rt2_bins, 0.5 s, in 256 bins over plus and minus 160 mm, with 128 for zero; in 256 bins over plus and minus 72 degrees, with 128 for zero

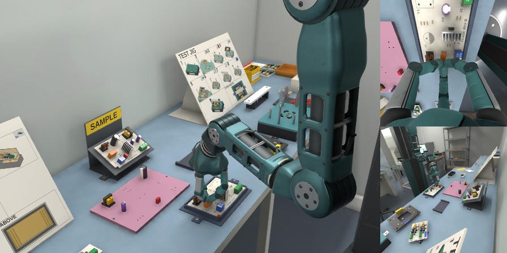R 360 -51 51, 1 1 -100, -95 30 -1, 0, tips 0 -11 151, 9 5 151, -4 2 148. Base. Camera -229 600 692, 63 -63 -44, -71 -71 0

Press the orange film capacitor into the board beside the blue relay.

0 127 130 126 132 125 128 249 128 131 126 124 126 124 132 125 124 128 128 128
